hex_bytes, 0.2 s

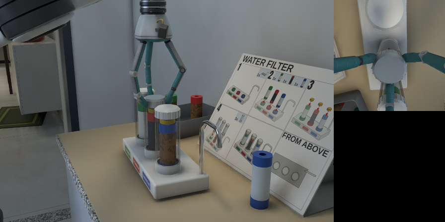R -31 226 836, 0 100 0, -97 0 23, 48, tips 0 -30 198, 26 15 199, -26 16 199. Base. Camera 409, 0 29 96, 100 1 0

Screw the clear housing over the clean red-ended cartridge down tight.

7F78018037F77FFCEECF9800800800800800800800800800800800800
